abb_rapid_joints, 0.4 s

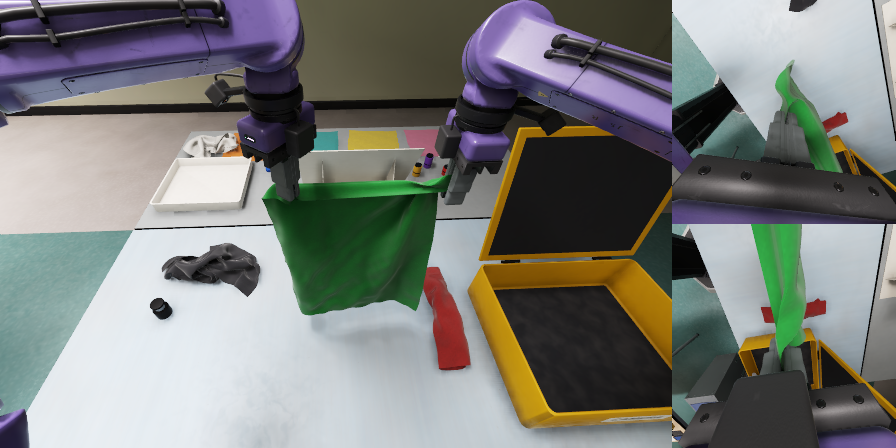R joints 125 28 73 81 -20 -118 -12, 526 -120 477, 0 0 -100, 98 21 0, 7. L joints 148 29 52 94 -9 -106 -37, 472 139 499, -1 0 -100, 89 -45 -1, 2. Torso joints 812. Base. Head 9 46. Camera 130 12 790, 69 10 -72, 15 -99 0
T_ROB_R: MoveAbsJ [125.2,28.2,73.5,81.5,-20.1,-118.1,-11.9], vmax, fine, tool0;
T_ROB_R: g_MoveTo 7.0;
T_ROB_L: MoveAbsJ [147.8,29.2,52.4,93.7,-8.6,-106.0,-37.1], vmax, fine, tool0;
T_ROB_L: g_MoveTo 2.3;
Set_torso [812.2];
Set_base [0.0,0.0,0.0];
Set_head [8.6,45.8];

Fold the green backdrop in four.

T_ROB_R: MoveAbsJ [125.2,28.2,73.5,81.5,-20.1,-118.2,-11.9], vmax, fine, tool0;
T_ROB_R: g_MoveTo 0.0;
T_ROB_L: MoveAbsJ [149.5,27.4,49.8,93.3,-7.0,-104.8,-30.4], vmax, fine, tool0;
T_ROB_L: g_MoveTo 1.3;
